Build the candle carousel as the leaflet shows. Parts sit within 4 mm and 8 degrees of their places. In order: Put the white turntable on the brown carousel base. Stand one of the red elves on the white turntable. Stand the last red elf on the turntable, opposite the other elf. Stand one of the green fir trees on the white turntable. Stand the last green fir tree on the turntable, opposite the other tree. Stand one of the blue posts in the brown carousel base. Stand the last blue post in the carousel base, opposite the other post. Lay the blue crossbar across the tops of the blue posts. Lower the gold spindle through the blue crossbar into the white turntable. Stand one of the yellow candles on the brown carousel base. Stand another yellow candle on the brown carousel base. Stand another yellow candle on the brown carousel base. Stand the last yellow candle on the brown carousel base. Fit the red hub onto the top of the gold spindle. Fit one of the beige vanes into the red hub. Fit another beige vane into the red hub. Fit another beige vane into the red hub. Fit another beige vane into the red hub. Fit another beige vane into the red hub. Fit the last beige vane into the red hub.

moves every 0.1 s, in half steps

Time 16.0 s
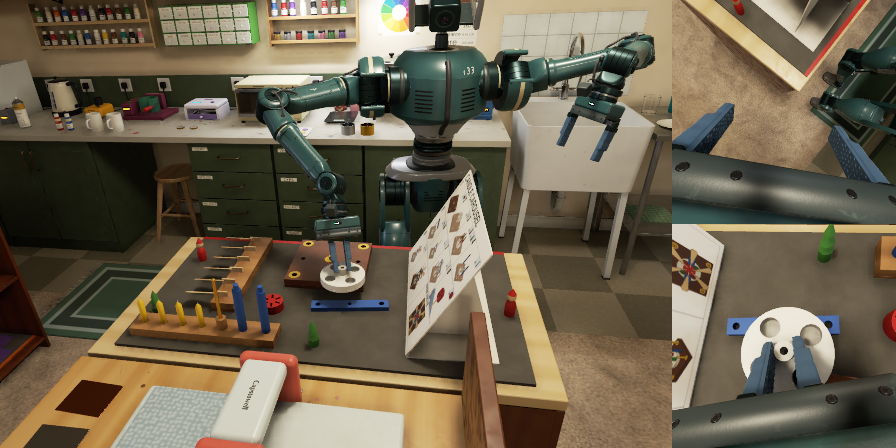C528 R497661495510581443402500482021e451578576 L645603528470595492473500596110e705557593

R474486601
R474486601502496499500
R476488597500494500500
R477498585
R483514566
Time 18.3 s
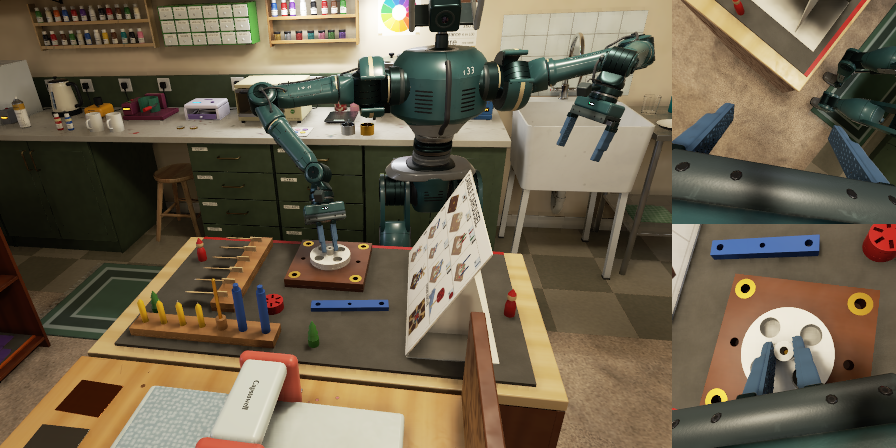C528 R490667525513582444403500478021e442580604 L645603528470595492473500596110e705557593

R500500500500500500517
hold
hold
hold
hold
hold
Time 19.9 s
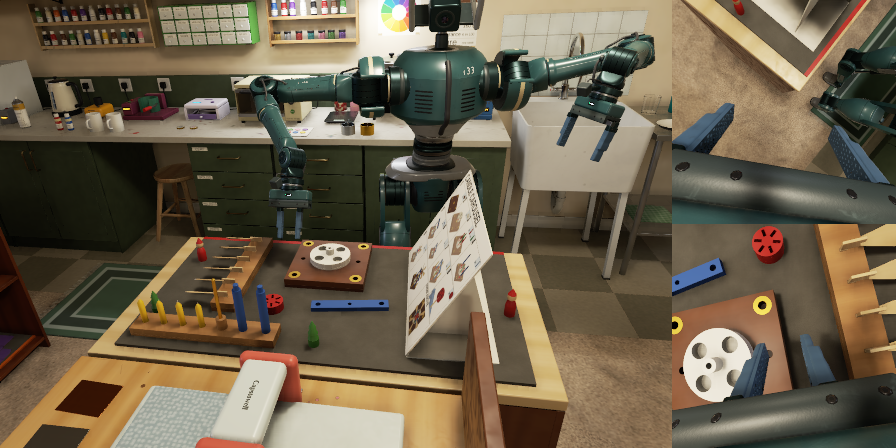C528 R459658530491587452402500519038e441578620 L645603528470595492473500596110e705557593

R421500515509538498500
R424502516509538498500
R425500514509538498500
R425500514508538497500
R425500514508538497500
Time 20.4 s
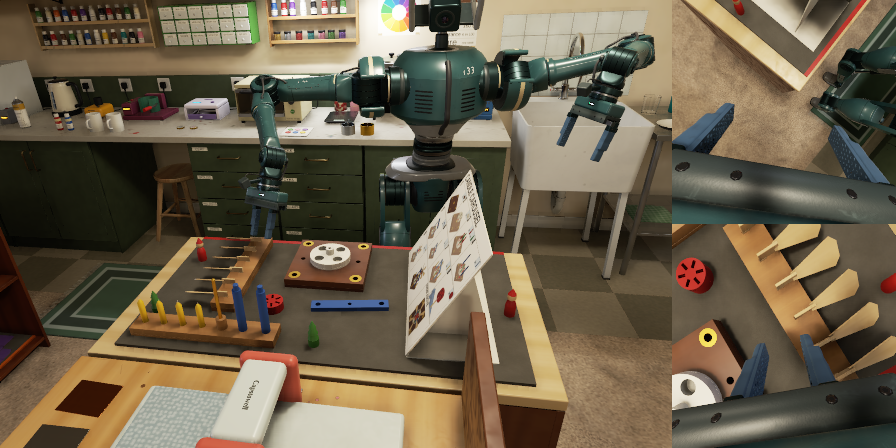C528 R439658534479591464414500551038e441578622 L645603528470595492473500596110e705557593

R427502516506538495500
R428502515506538495500
R427500516506538495500
R424498516506536495500
R419500516507536492500
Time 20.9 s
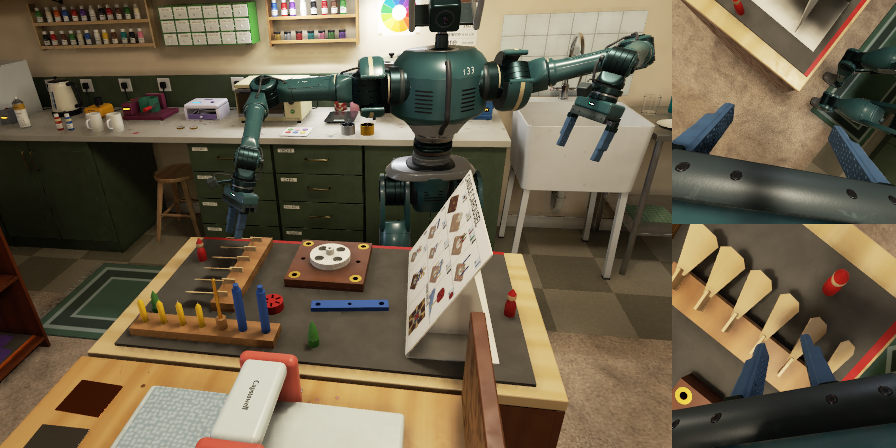C528 R419658538474594478436500577038e441577620 L645603528470595492473500596110e705557593

R417500516505536494500
R411500518505538494500
R414500516504534495500
R424500516504526495500
R439500512502520496500
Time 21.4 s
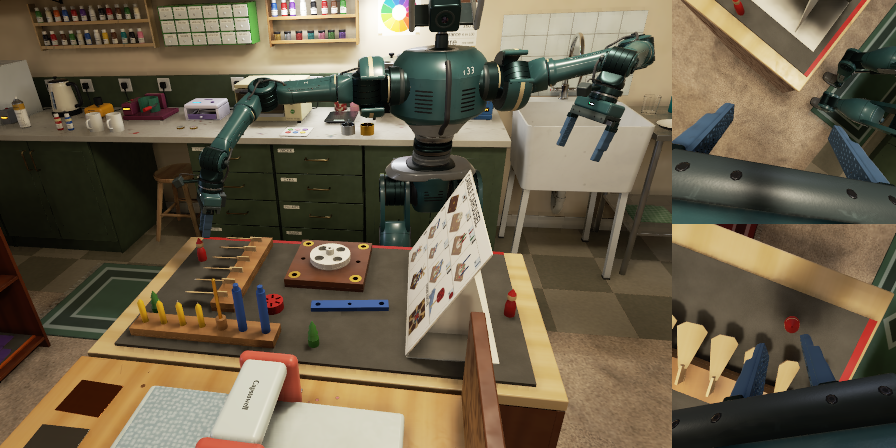C528 R398658542475596489461500592038e441578612 L645603528470595492473500596110e705557593

R458500507500512497500
R478500504500506500500
R491500502
hold
hold
hold
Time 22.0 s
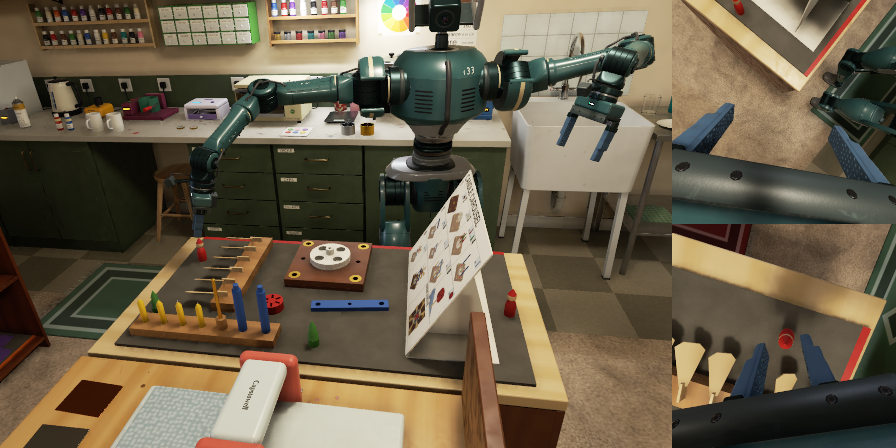C528 R394658543476596490465501594038e441578609 L645603528470595492473500596110e705557593

R500514500
R500532500
R500550500
R499560498
R498558501
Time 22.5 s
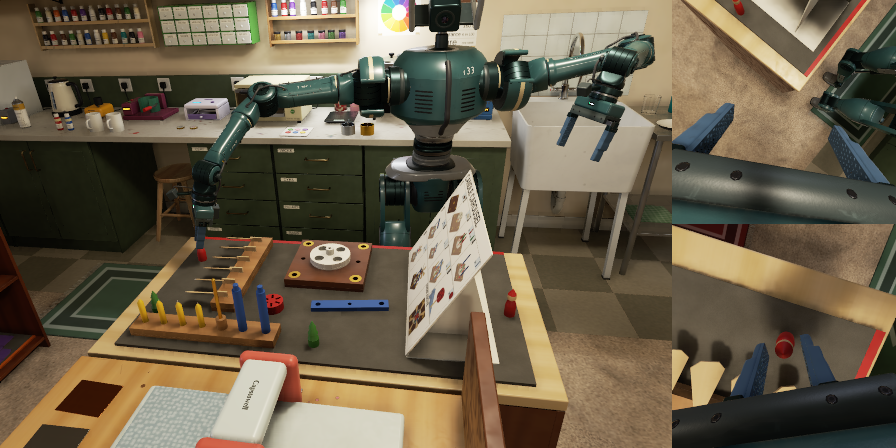C528 R394669543476597490465500594038e441580605 L645603528470595492473500596110e705557593

R500550500
R500536500e502504473
R500522500
R499508498
hold
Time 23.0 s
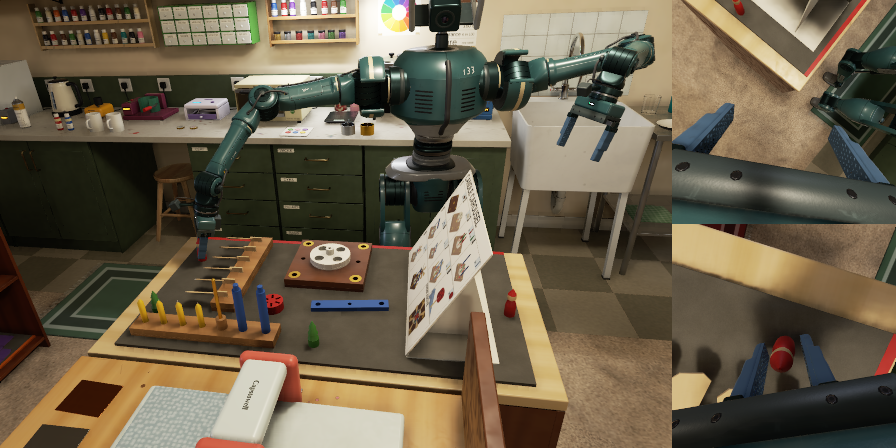C528 R393676543476596490465500594038e442581599 L645603528470595492473500596110e705556593

hold
hold
R502500499500500500462
hold
R500500500
hold
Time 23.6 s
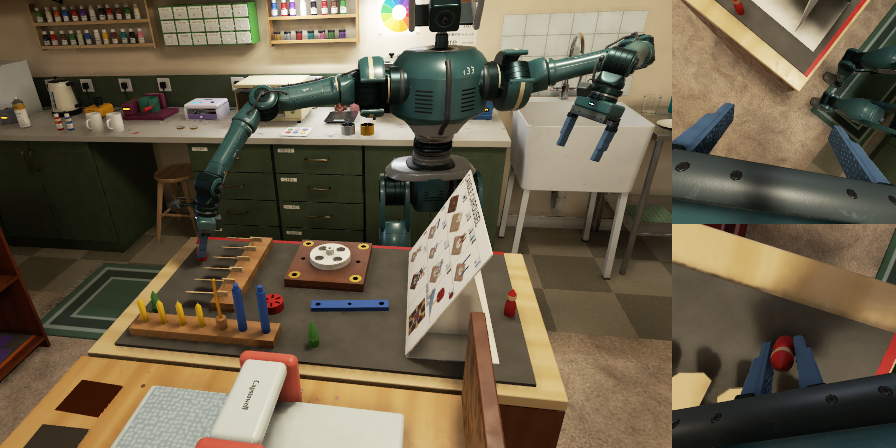C528 R394676543476596490465501594023e442581599 L645603528470595492473500596110e705556593

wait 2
R500492500
R502476499500498500500
R515452496500496500500
R534432492500492500500
R559432485500488500500
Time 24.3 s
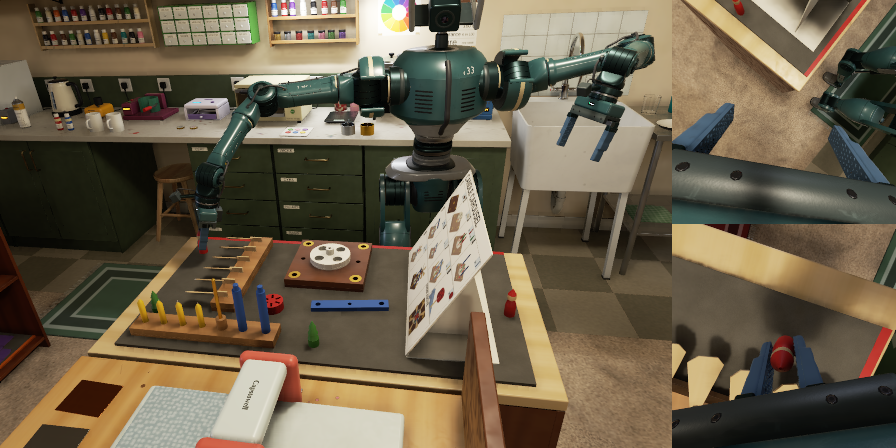C528 R397667542476596489462501593023e441579606 L645603528470595492473500596110e705556593

R581444478500486500500
R596466474500484500500
R605480472502482499500
R606492474502482499500
R608496473499482498500
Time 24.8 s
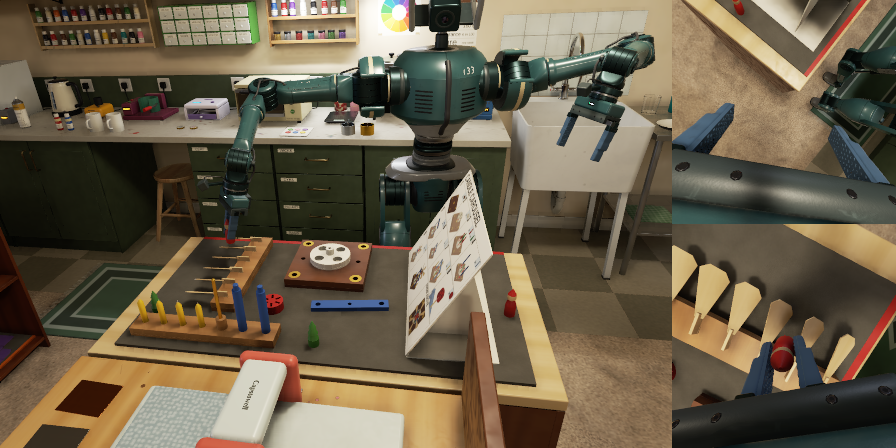C528 R421658536477596486449500586023e441578613 L645603528470595492473500596110e705556593

R606498471499480498500
R606500471502480499500
R605500472502480499500
R608498473500480500500
R606498474500482500500
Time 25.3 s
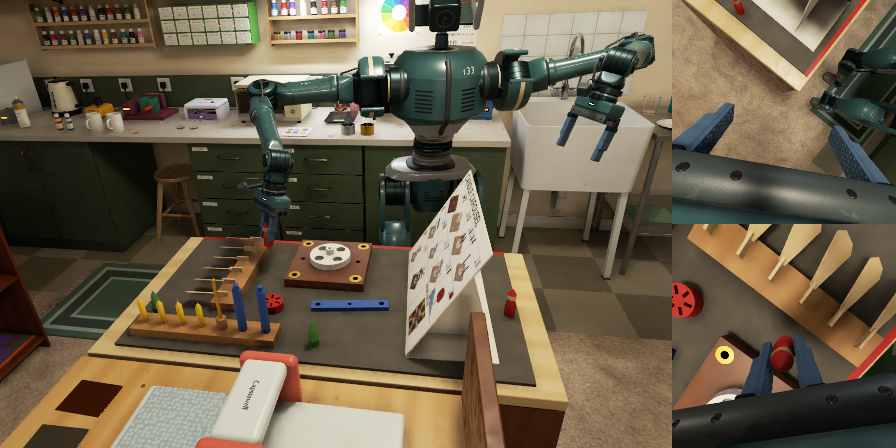C528 R449658529480596482434500575023e441578606 L645603528470595492473500596110e705556593

R606498474499482498500
R605498472499484498500e509498440
R601498473500486500500e513494432
R587506476500488500500
R566520484502492499500
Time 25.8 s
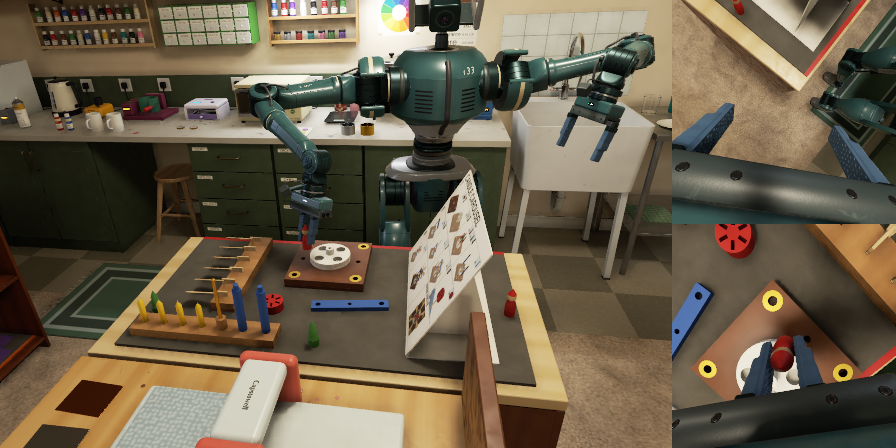C528 R476658522482596479425500566023e444578591 L645603528470595492473500596110e705557593

R544528492500494497500
R519526495
R504518499
hold
hold
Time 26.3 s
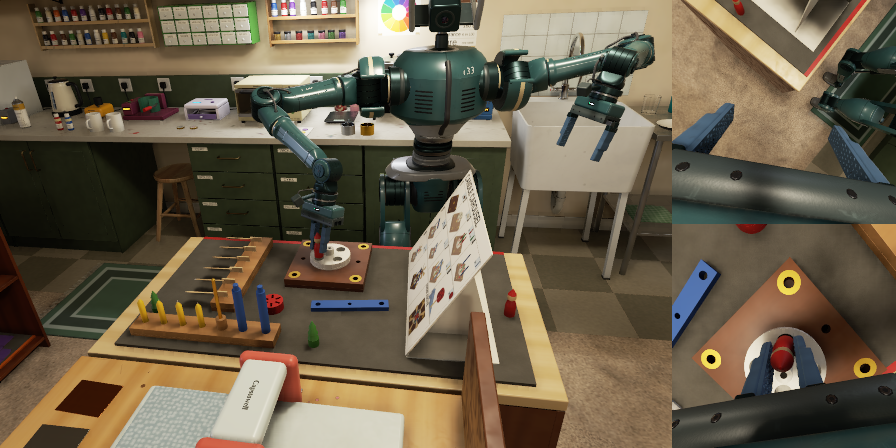C528 R482663521484597479423501564023e446579585 L645603528470595492473500596110e705557593

hold
R499502498
R500506500
R500510500
R500512500
R500518500
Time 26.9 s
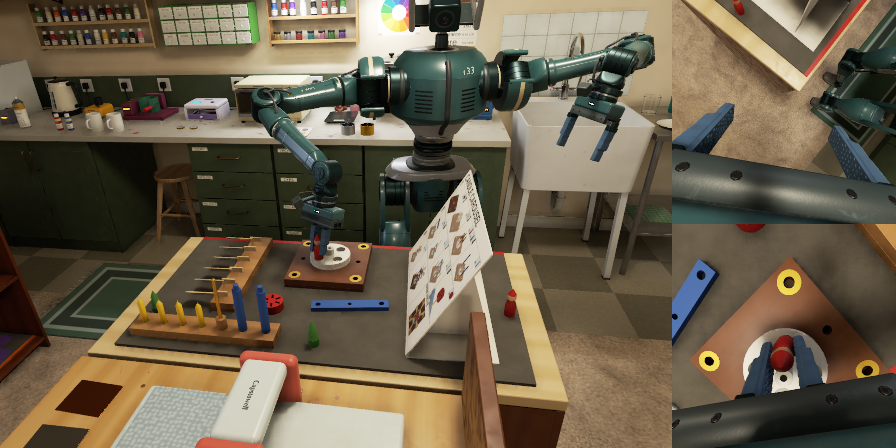C528 R481665521484597479423501564023e447580585 L645603528470595492473500596110e705557593

R501522502
R500516500
hold
hold
hold
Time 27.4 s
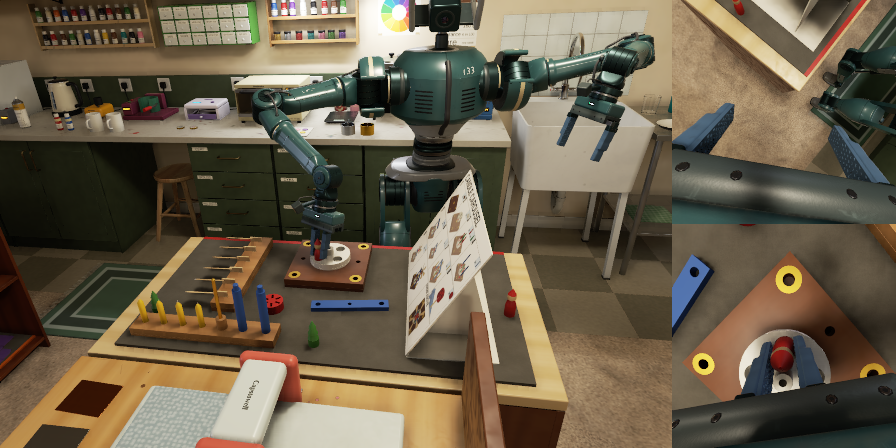C528 R481668521484597479423501564023e447581584 L645603528470595492473500596110e705557593

hold
R500500500501500502510 L500500500500500500460
R500500500501500502509 L500500500500500500460
L500500500500500500460
L500500500500500500460
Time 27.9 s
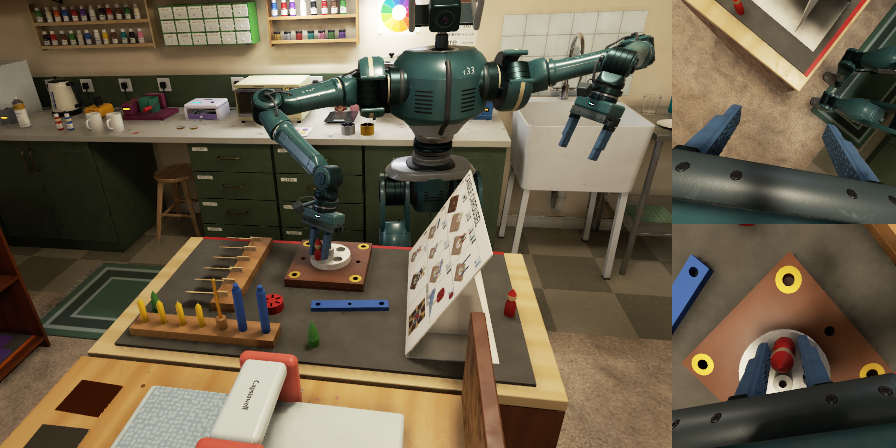C528 R481668521484597480423500564032e447581584 L645603528470595492473500596090e705557593

L500500500500500500460
L500500500500500500460
L500500500500500500466
hold
hold
